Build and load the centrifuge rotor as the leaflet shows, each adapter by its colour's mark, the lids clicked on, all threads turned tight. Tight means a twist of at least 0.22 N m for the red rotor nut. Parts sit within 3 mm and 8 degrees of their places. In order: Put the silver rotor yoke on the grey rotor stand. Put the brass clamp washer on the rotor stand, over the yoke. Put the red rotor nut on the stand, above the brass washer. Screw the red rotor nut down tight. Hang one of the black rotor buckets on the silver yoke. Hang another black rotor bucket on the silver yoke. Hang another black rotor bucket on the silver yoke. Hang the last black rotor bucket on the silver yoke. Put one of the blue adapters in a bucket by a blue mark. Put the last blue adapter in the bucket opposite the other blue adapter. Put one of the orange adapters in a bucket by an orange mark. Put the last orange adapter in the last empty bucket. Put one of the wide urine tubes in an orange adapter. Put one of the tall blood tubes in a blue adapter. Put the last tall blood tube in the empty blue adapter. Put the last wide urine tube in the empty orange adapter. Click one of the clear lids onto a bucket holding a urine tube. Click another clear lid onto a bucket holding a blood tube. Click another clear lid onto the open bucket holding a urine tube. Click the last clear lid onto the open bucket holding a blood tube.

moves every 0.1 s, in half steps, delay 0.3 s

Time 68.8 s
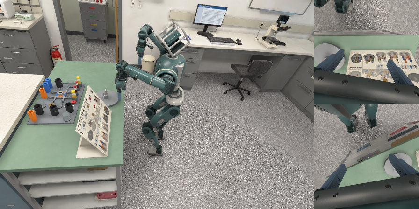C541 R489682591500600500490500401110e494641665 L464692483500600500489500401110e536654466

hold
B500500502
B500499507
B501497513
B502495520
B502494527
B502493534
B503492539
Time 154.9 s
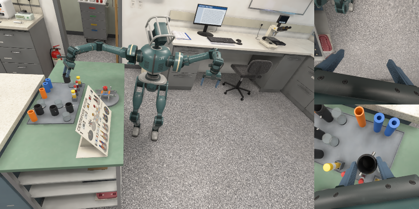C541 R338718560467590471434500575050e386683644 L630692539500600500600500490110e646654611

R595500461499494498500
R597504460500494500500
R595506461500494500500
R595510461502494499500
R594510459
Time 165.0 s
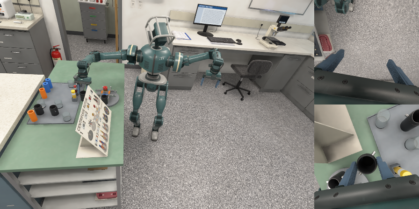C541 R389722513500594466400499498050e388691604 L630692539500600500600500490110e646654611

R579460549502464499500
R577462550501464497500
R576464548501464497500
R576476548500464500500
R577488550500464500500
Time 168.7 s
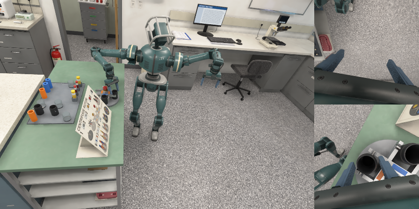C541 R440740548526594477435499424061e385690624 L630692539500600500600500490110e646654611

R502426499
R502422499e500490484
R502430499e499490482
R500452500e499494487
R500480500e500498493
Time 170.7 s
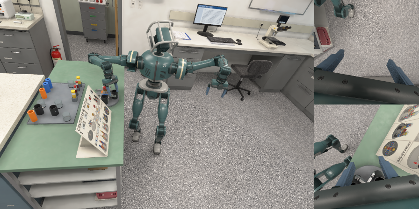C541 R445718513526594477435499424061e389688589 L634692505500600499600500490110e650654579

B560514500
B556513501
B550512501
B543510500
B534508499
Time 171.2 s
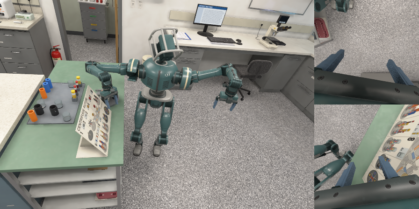C541 R450718477526594477435500424061e394688553 L639692469500600500600500490110e655654543

B525506500
B515504500
hold
hold
hold
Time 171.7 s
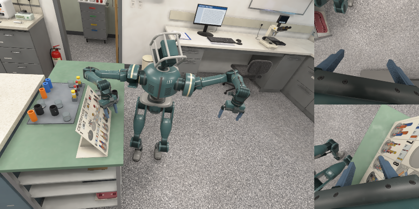C541 R453718457526594477435500424061e397688530 L642692449500600500600500491110e658654521

hold
hold
hold
hold
R483480510500508500504
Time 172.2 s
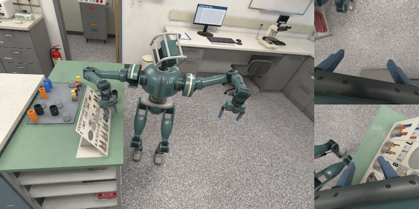C541 R453718457526594477435499424061e397688529 L642692449500600500600500490110e659654520

R462460522499516498500
R444442530496524498500
R434432533496528498500
R430428535499530498500
R426426536499530498500
R422430533499532498500
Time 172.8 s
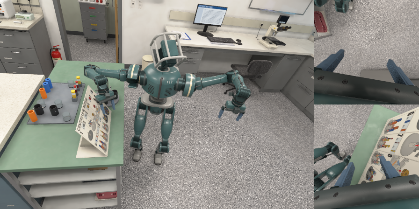C541 R445710461524593473427499432065e397686537 L642692449500600500600500490110e659654520

R418438534497532499500
R415464533496534498500
R410488531496536498500e512500553
R404500530497536499500
R401502529496536500500
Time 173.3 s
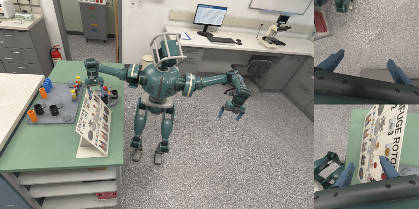C541 R424691470517592464410499456065e398683550 L642692449500600500600500490110e659654520

R400506527497538502500
R399510526497538502500
R401526520496536500500e513498530
R400544518496536500500e513506530
R400552518497534502500
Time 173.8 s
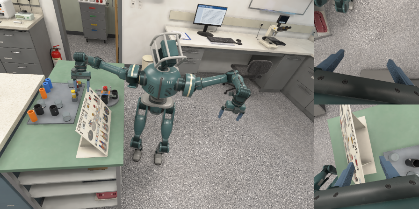C541 R398690479504590457401500490065e402683564 L642692449500600500600500490110e659654520

R402554515497534502500
R403556512497534502500
R402556510497534502500
R401554509498534504500
R402554506498532504500e491504480
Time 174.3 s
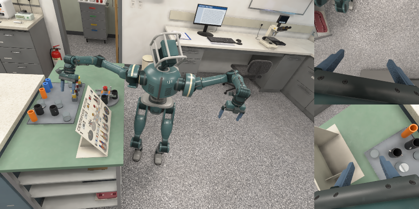C541 R371701483490589455403500523065e405683571 L642692449500600500600500490110e659654520

R404552505497532502500e484512468
R402552501498532504500
R401552500498532504500
R401552497498532504500
R403548496496532505500
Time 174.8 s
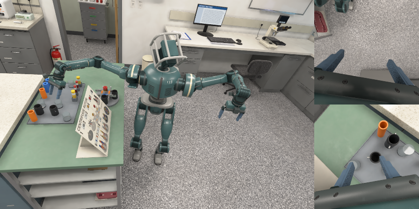C541 R343716486475587458415501552065e403683567 L642692449500600500600500490110e659654520

R409546495498530504500
R430542494498522504500
R455538494499514503500
R476520495499508503500
R493506495
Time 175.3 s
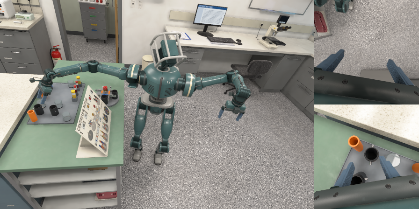C541 R316730486462586465434501575065e398685549 L642692449500600500600500490110e659654520

hold
hold
R501522490501496502500
R501540486501492502500
R500538488
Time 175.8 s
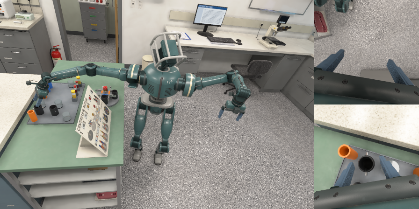C541 R310735485458585467439500579065e397687542 L642692449500600500600500490110e659654520

R500524496
R500512500
hold
hold
R500500500500500500460
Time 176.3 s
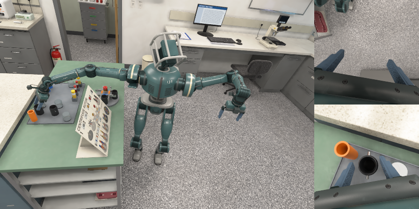C541 R310743483459585466436500577065e397688540 L642692449500600500600500490110e659654520

R500500500500500500460
R500500500500500500460
R500500500500500500460
R502500499500500500490
R502500499500500500490
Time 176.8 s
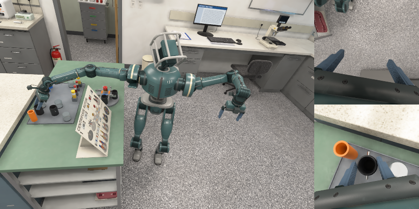C541 R310743483459585466436500577050e397688540 L642692449500600500600500490110e659654520

R500496500500498500490
R500478500
R500454500
R502430499
R502412499499500498500
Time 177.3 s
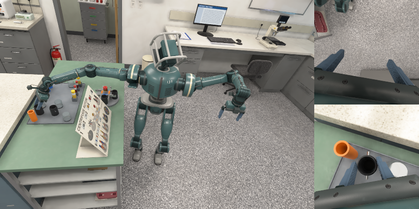C541 R310742483459585466436499576050e397688540 L642692449500600500600500490110e659654520

R502414499
R499426498
R500456500
R500486500
hold
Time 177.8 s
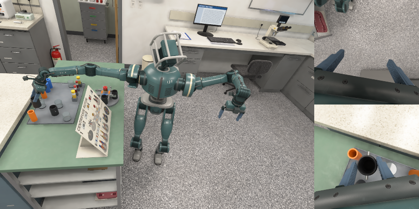C541 R310722483460585466436500576050e397686540 L642692449500600500600500490110e659654520

hold
B499500500
B493498500
B482496500
B469493500
B458490500
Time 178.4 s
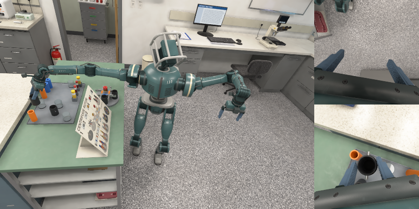C541 R310718483459585466436500577050e397685538 L642692449500600500600500490110e659654520

B450487500
B444486500
B440485500
B440486500
R502498499 B443486500
